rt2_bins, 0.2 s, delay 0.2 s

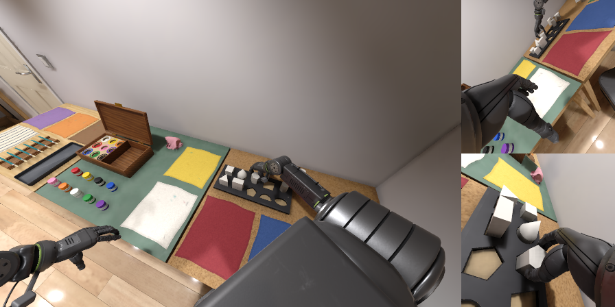R 437 -412 830, 0 1 -100, 100 9 0, 37, tips 13 14 105, 20 63 105, 5 63 106, -8 36 47, -18 35 43. L 422 221 962, 0 0 -100, -34 94 0, 81, tips 13 10 103, 18 -89 104, 3 -90 105, -11 -90 102, -24 -88 86. Base. Camera 120 -44 1496, 58 -38 -72, -55 -84 0

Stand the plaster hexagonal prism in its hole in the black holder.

0 128 128 128 128 128 128 119 129 125 128 128 131 128 128 130 129 128 128 128 128 128 128 128 128 128 128 128 128 0 128 128 128 128 128 128 128 128 128 128 128 128 128 128 128 128 128 128
